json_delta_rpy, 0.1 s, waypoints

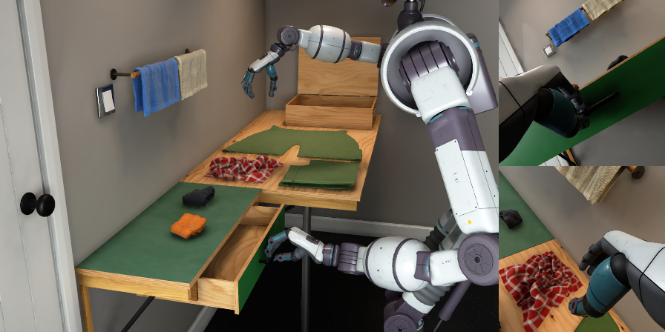R 676 -465 1090, -1 0 -100, 91 42 -1, 60, tips 21 17 153, 30 98 154, 6 98 154. L 469 178 708, 81 -4 -58, -58 4 -82, 0, tips 23 -49 152, 32 -65 154, 6 -63 152. Base. Camera 105 1658 1491, 27 -91 -31, -96 -28 -2

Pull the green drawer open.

{"right": {"position": {"x": -0.8, "y": -0.1, "z": 0.7}, "rotation": {"roll": -0.1, "pitch": 0.0, "yaw": 0.0}, "thumb": {"thumb_x": 0.1, "thumb_y": -0.2, "thumb_z": -0.2}, "index": {"index_x": -0.3, "index_y": 0.1, "index_z": 0.0}, "middle": {"middle_x": 0.0, "middle_y": 0.8, "middle_z": 0.1}}, "left": {"position": {"x": -45.6, "y": -1.9, "z": 4.8}, "rotation": {"roll": 0.2, "pitch": 0.1, "yaw": -0.3}, "thumb": {"thumb_x": 2.9, "thumb_y": -30.4, "thumb_z": -13.9}, "index": {"index_x": -3.3, "index_y": 21.0, "index_z": -10.1}, "middle": {"middle_x": 0.6, "middle_y": 5.9, "middle_z": -3.9}}, "base": {"forward": 0.0, "left": 0.4, "turn_left": 0.0}}
